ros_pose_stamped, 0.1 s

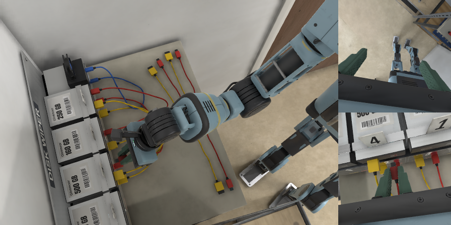R 558 -411 121, 52 -22 -82, -38 -93 1, 15. L 293 199 385, 0 0 -100, 0 -100 0, 110. Camera 599 -167 1030, -23 -27 -93, -75 66 0
right_pose: {position: {x: 0.5580, y: -0.4111, z: 0.1208}, orientation: {x: 0.937, y: -0.181, z: 0.292, w: 0.063}}
right_gripper: {position: 0.0145}
left_pose: {position: {x: 0.2925, y: 0.1993, z: 0.3846}, orientation: {x: 1.000, y: 0.000, z: 0.000, w: 0.002}}
left_gripper: {position: 0.1100}

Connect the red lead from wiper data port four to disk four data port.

right_pose: {position: {x: 0.5622, y: -0.4166, z: 0.1233}, orientation: {x: 0.934, y: -0.186, z: 0.298, w: 0.059}}
right_gripper: {position: 0.0003}
left_pose: {position: {x: 0.2927, y: 0.1993, z: 0.3845}, orientation: {x: 1.000, y: 0.000, z: 0.000, w: 0.002}}
